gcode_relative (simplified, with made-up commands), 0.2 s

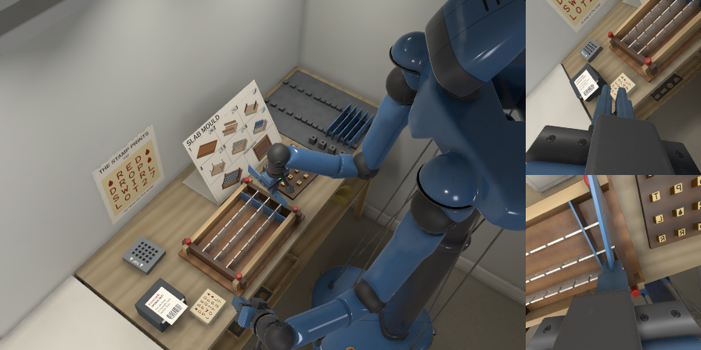R 447 -188 145, 6 -12 -99, -72 -69 4, 3. L 542 290 251, 49 -66 -57, -82 -14 -55, 10. Base. Camera 484 873 1580, 0 -62 -79, -100 -2 2

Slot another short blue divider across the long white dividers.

T1 G91 G1 X17.5 Y33.8 Z-7.8 A-0.6 B2.5 C5.7 S0.0
